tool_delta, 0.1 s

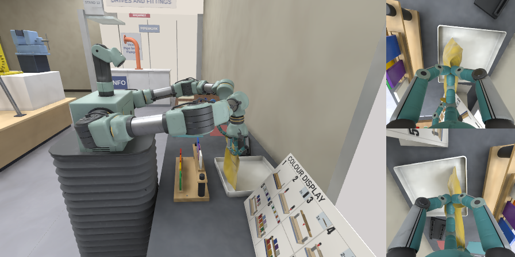R 210 418 765, 11 99 1, -84 9 54, 2, tips 0 -8 145, 7 5 144, -10 5 143. L 184 388 916, 11 99 1, 76 -8 65, 2, tips 0 8 144, 7 -4 143, -10 -5 143. Base. Camera 617, 1 37 93, 100 -1 0

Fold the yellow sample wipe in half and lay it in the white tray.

R493490520503498501502t500514491i481488487m517490489 L493511520497497500498t500486492i484509488m517509489 B500500500
